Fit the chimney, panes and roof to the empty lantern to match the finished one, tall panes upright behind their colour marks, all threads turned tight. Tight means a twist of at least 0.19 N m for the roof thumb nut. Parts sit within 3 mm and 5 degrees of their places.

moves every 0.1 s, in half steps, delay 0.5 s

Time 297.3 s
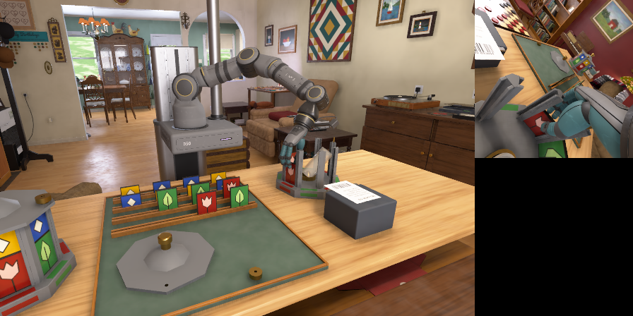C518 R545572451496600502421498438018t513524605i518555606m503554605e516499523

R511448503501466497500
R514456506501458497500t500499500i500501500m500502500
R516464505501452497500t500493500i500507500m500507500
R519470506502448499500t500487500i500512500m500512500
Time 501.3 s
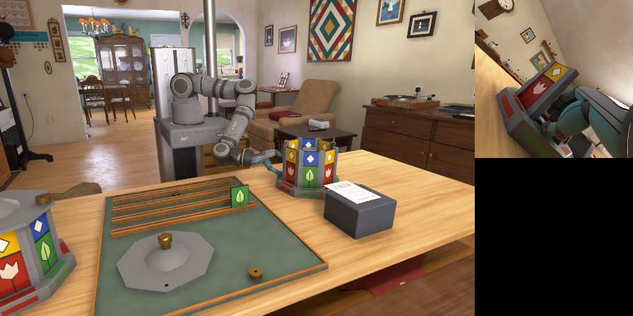C518 R542585466572568486567427486015t513525604i517553605m503553605e512527533

R505500497
R505500497
R504496498
R504494498
R502490499t500499500
R502488499
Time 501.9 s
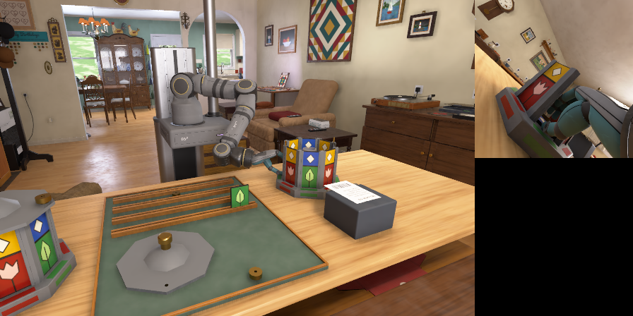C518 R543585466572568486567427487015t513525604i517553605m503553605e512527533

R501486497
R501486497t501501500
R501486497
R503488496t501502500
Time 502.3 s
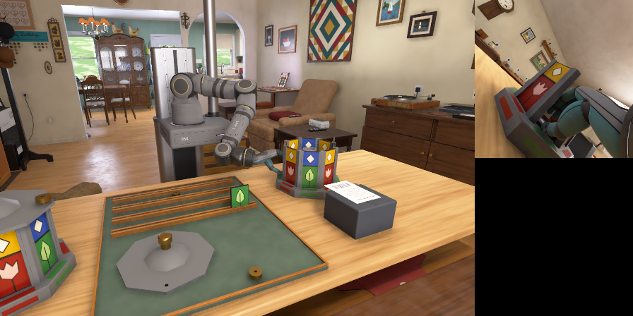C518 R544584466572568486567427487016t512525604i517553605m503553605e513527534

R503488496
R504488494t500503500
R504488494t500504500
R504488494
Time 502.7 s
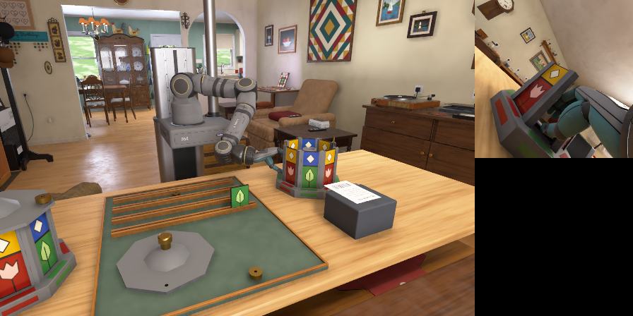C518 R544582466572568486567427487017t513523604i517553605m503553605e513526534

R504490494t499505499
R506494495t499505499
R504496495t498505499
Rt498505499
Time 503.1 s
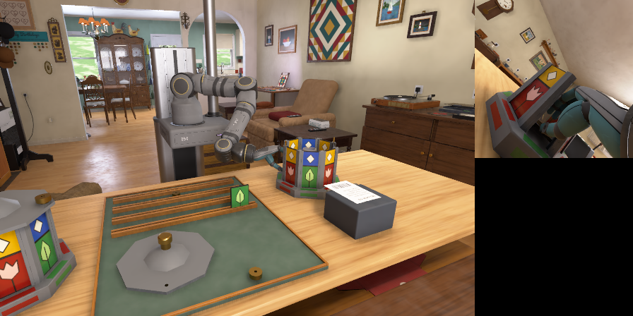C518 R544581466572568486567427486018t513523605i517553605m503553605e513525534

Rt497505499
R503502496
hold
hold
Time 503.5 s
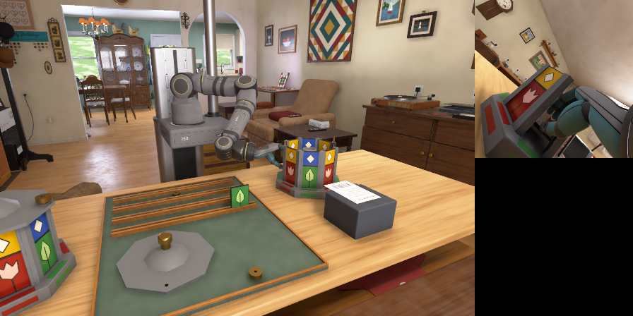C518 R545579465572568486567427486017t514524605i517553605m503553605e513524534

Rt499501499
Rt499500499
R501504497
R499506498t499498500
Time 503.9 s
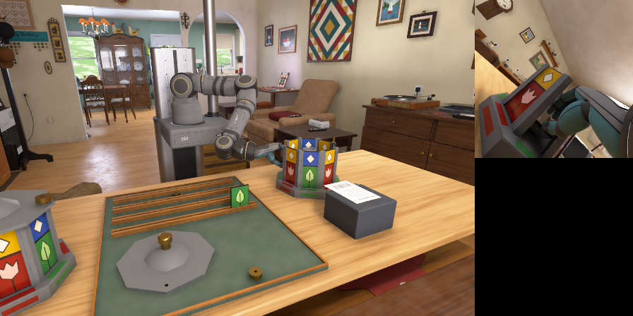C518 R545579465572568486567427486013t512527604i517553605m503553605e513523534

R497506499e500514504
R496508500e500514504
R496508500t500499501e500510504
R494506501e499506498
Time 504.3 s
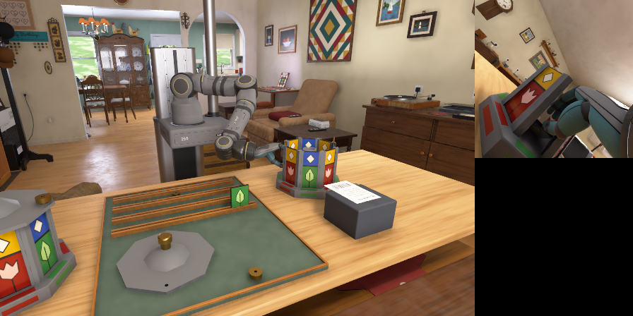C518 R545579465572568486567427486013t512528604i517553605m503553605e513523534

R491506500
R489506501
R489506501t501499500
R490508503t501500500
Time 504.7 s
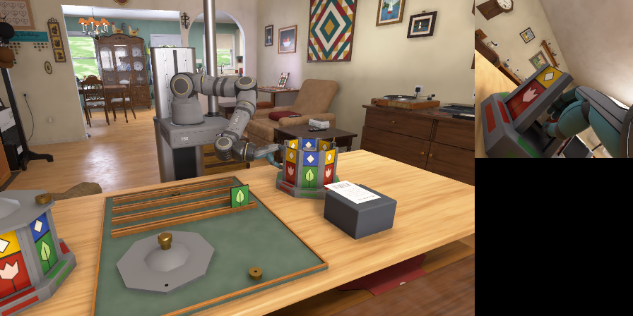C518 R544580465572568486567427487015t512526604i517553605m503553605e513525534

R492512502
R494516501
R498518501
R500516500
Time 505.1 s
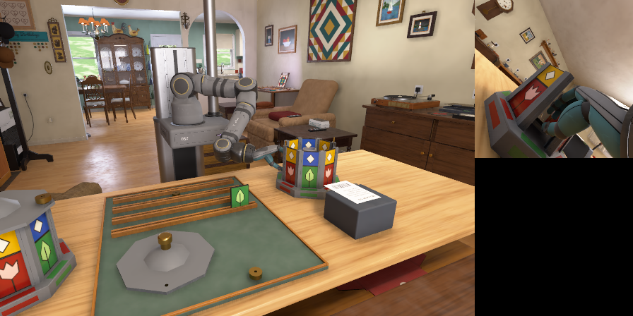C518 R543580465572568486567427487015t512525605i517553605m503553605e513526534

hold
R500506500
hold
hold
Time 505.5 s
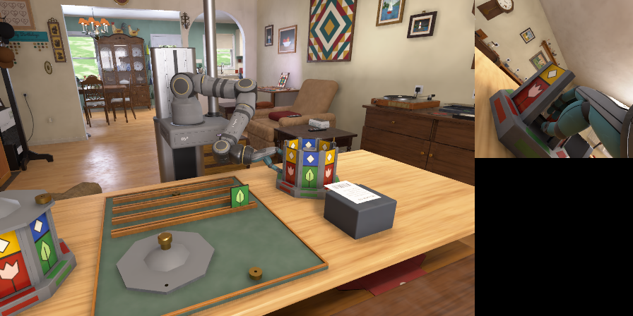C518 R542582466572568486567427487016t512525605i517553605m503553605e513526534

hold
R504498498
R508498498
R514498497
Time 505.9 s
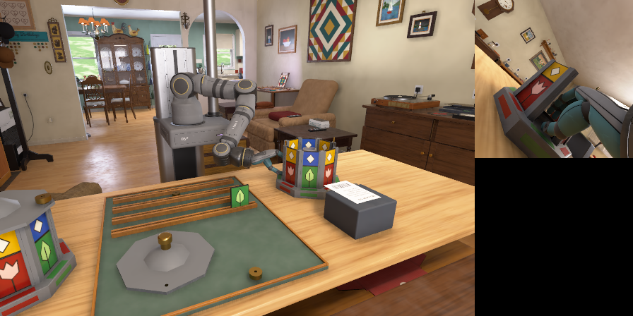C518 R543584466572568486567427487015t512525605i517553605m503553605e512528533

R514498497
R514496497
R510492497t500503500i500498500m500498500
R508490498t500505500i500496500m500496500
R504488498t500505500
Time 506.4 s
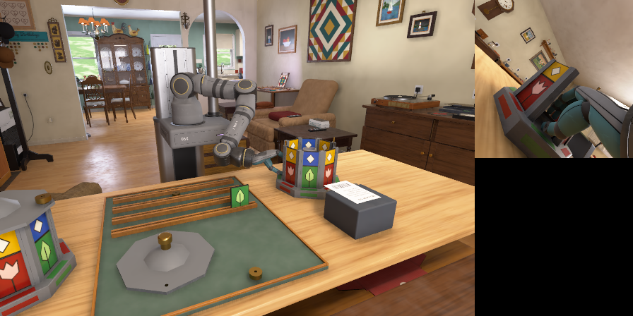C518 R543584466572568486567427487015t512525605i517553605m503553605e512528533

R502490499t500505500i500496500m500496500
R499492498t500505500i500496500m500496500
R499494498t500505500i500496500m500496500
Rt500505500i500495500m500496500
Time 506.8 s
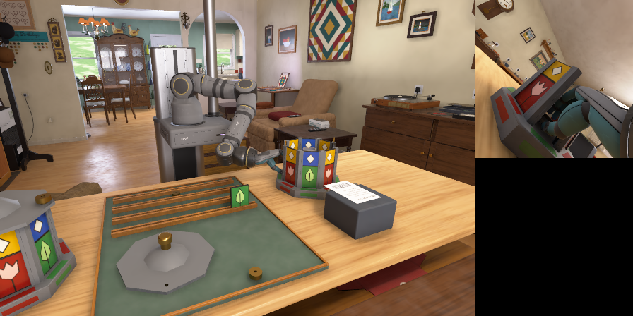C518 R546584465572568486567427487013t513526605i517552605m503552605e513527534

Rt500502499i500499500m501500500
Rt501507497i500497498m500499499
Rt501512495i500494497m500498498
Rt501513495i499493497m500496498
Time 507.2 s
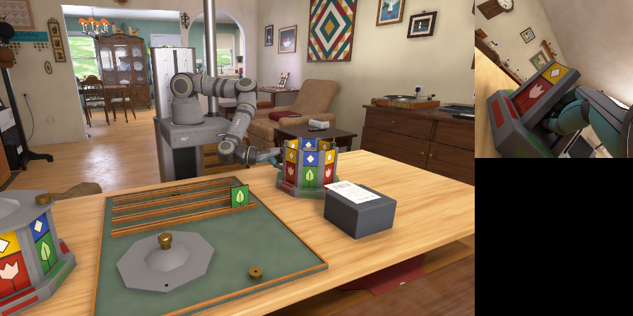C518 R546582465572568486567427487004t513532605i518548605m503548605e513526534

hold
hold
R497494499i500492497
R497488499
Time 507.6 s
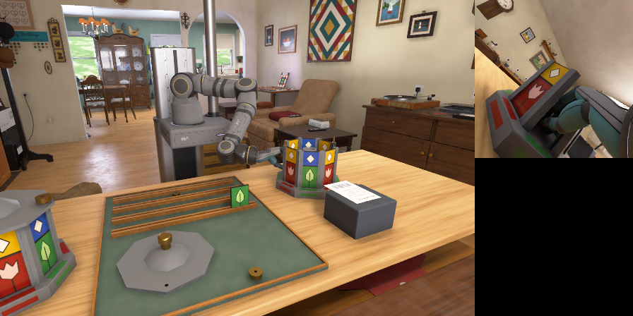C518 R546582465572568486567427487002t513533605i518547605m504547605e513526534

R497482499
R497478499
R497478499
R497480499
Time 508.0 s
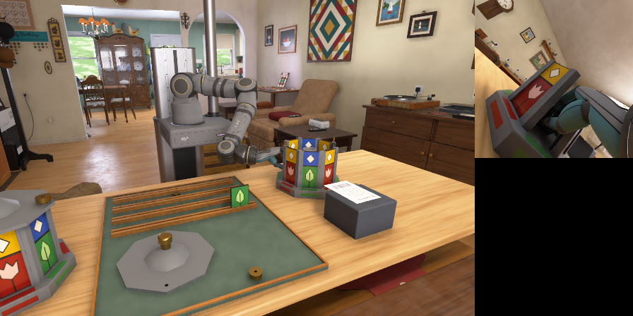C518 R546582465572568486567427487001t513534604i517547605m504547605e513526534

R498486501
hold
hold
hold
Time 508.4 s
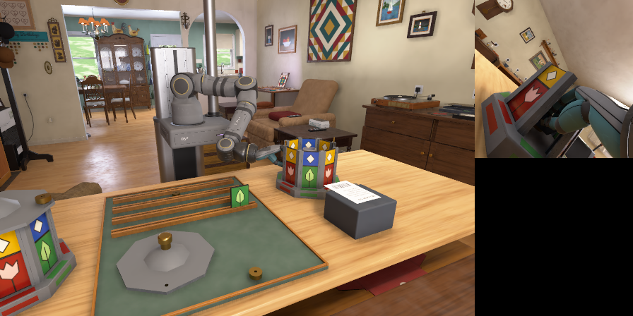C518 R546580465572568486567427486000t513534604i518547605m504547605e513524534

hold
R497492499
R497484499
R497468499e503490510
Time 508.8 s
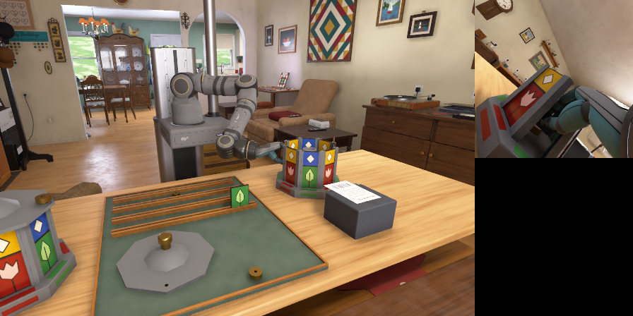C518 R546578465572568486567427487000t513534604i518547605m504547605e513523535

R499454498
R499438498
R499428498
R500420500
R497418499
R497416499e500458522
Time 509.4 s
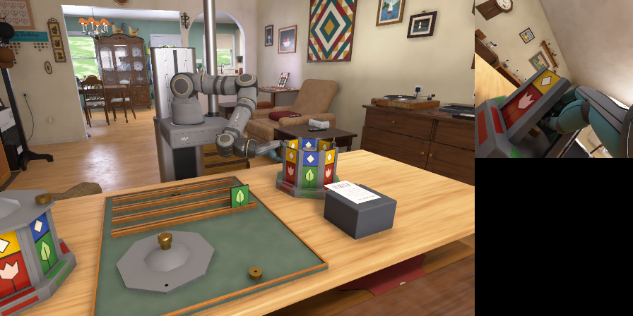C518 R546576465572568486567427487000t513534604i518547605m504547605e513522535

R497416499e499462521
R497416499499500498500
R499418498
R496424497
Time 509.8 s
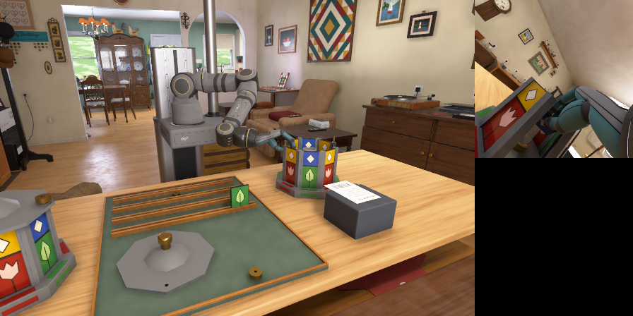C518 R546566465572568486567427487000t513534604i518547605m504547605e514517538

R496432497501502502500
R489448497504504503500
R481462494507508505500t502511496m500495498
R472478490511510508500e497488508
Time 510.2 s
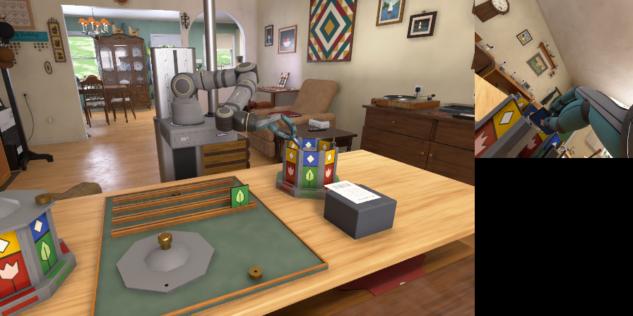C518 R546553465572568486567427487000t513534604i518547605m504547605e514510541

R464488487515514512500e498494505
R456498484519518515500
R448504482523522518500
R439512477526528520500
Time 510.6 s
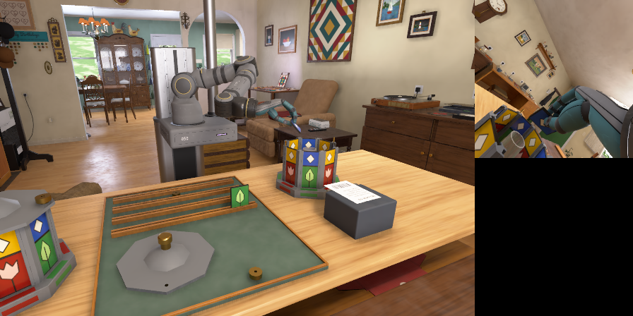C518 R545543465571569486567427486000t513534604i518547605m504547605e513504544

R432518477528532524500
R425526473527536527500e500500504
R424532474528536528500e503504505
R423540472526538529500e504514498
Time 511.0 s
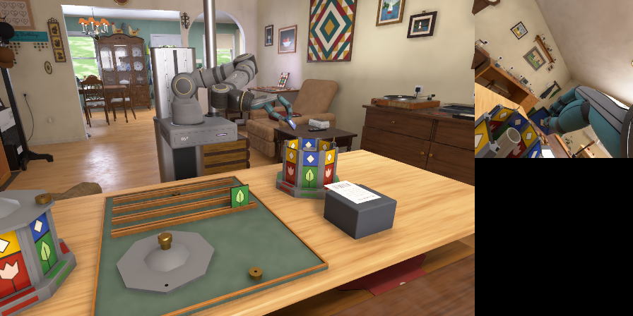C518 R541540464567573486570432477000t513534604i518547605m503546605e513502545

R423546472524540528500e504514500
R423554472522540529500e505520497
R421560473519542528500e505522497
R424564474519542528500e506528495
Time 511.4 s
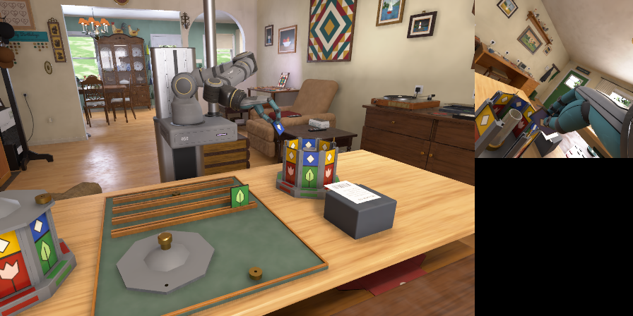C518 R531543460555582487572445457000t513534604i518547605m503546605e512501545

R424566474517542529500e506530495
R426564475515542528500e505534493
R429560476513540529500
R436554477509536527500
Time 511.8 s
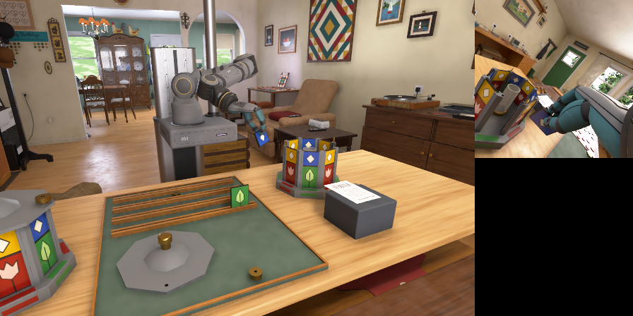C518 R519550456540591489568463437000t513534604i518547605m503546605e513503545

R444548479507532523500
R453544483506528520500
R461542486504522516500e503526496
R470544490503516510500e504528498
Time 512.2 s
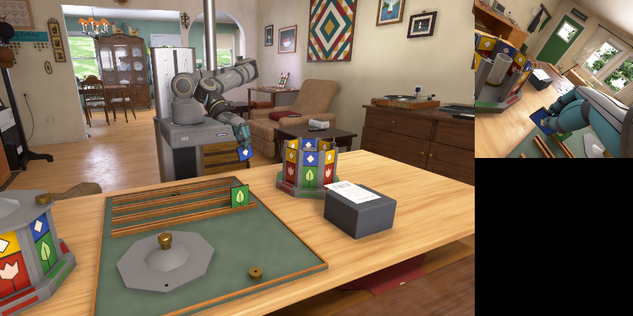C518 R507560452523597491556479420000t513534604i518547605m503546605e514507544

R481548494501510506500t500510496e503528496
R489542497e502522495
R495534498e502518499
hold
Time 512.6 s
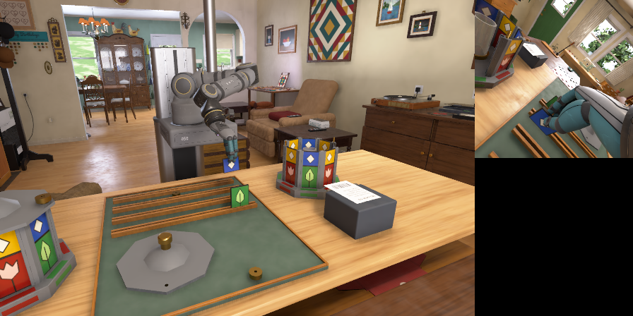C518 R498568449509599493543490410000t513534604i518547605m503546605e514511543

hold
hold
hold
hold
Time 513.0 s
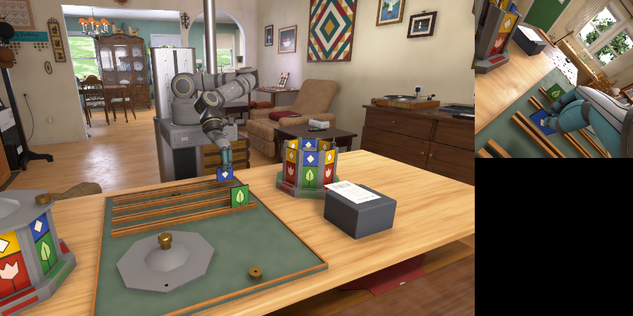C518 R494575448504600493537493407001t513533604i518546605m503546605e514515542

R501504497503498501500
R500510496504496500500
R500512496
R498514496
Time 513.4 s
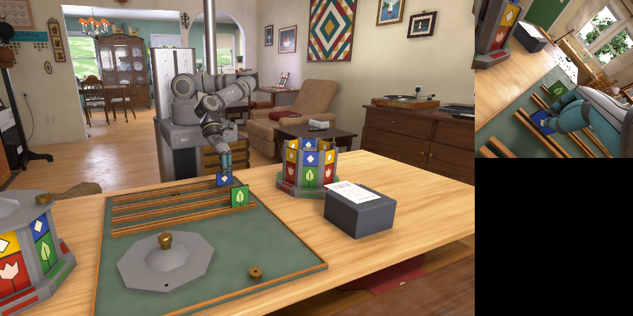C518 R494578448503600493537492407001t513533604i518546605m503546605e515517542

R499510498
R499510498
R499508498
R497508499
R497508499
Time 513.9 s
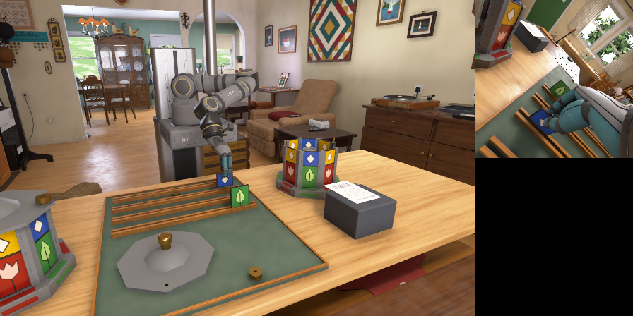C518 R494579447503600495538494408001t513533604i518546605m503546605e514517541

R498508501
hold
hold
hold
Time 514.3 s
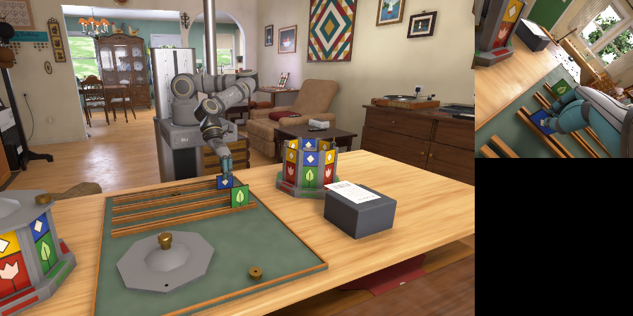C518 R494581447503600495538494408001t513533604i518546605m503546605e514517540

R499500498501500502500
R499494498
R499494498503500501500
hold
